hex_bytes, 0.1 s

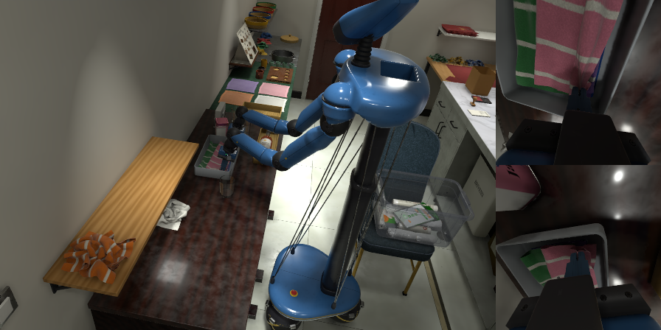R -7 1197 1933, -21 98 4, 97 21 -15, 2. L -47 1198 1678, -21 98 3, 96 21 -16, 2. Base. Camera 1247, 4 57 82, 100 -7 0

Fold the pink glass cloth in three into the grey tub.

8007DA7D18157FB801F9B7FD7D67D18147FB801F89800800800
